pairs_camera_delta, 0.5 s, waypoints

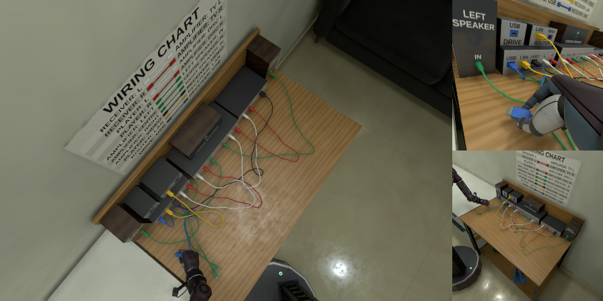R -184 423 1131, -49 11 86, 2 -99 13, 5, tips 11 28 105, 13 53 107, 5 37 54, -9 36 48, -18 35 43. Base. Camera 1240, 0 -24 -97

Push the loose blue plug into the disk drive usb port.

position x=+0 y=-1 z=-3 grip=-5 thumb thumb_x=+3 thumb_y=+13 thumb_z=-4 index index_x=+2 index_y=-14 index_z=-4 middle middle_x=+0 middle_y=+0 middle_z=+0 ring ring_x=+0 ring_y=+0 ring_z=+0 little little_x=+0 little_y=+0 little_z=+0 | base forward=+0 left=+0 turn_left=+0.0
